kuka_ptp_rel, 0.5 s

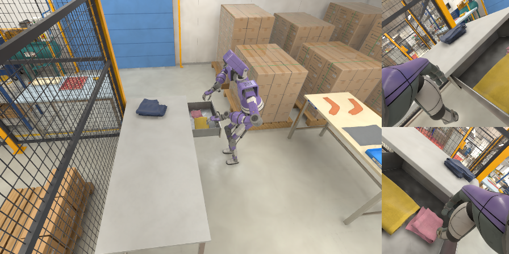R joints 13 80 -34 138 1 -48 74, 359 -247 861, 16 3 -99, 97 16 16, 31, tips 15 25 124, 21 70 125, 4 73 125, -12 70 122. L joints 12 75 -25 135 11 -38 56, 392 224 881, 23 -9 -97, -91 32 -25, 70, tips 14 -5 124, 21 -89 125, 4 -89 125, -13 -90 122. Torso joints 457. Base. Camera 806 1741 2262, -9 -73 -68, -99 12 1

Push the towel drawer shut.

R: PTP_REL {A1 -1.58, A2 2.53, A3 0.60, A4 -0.20, A5 -1.53, A6 1.93, A7 2.84}
R: GRIP(29.9)
R: SET_thumb({thumb_x 0.1, thumb_y 0.5, thumb_z 0.6})
R: SET_middle({middle_x -0.1, middle_y -0.2, middle_z 0.0})
L: PTP_REL {A1 -2.16, A2 2.50, A3 1.62, A4 -0.57, A5 -0.95, A6 2.92, A7 1.84}
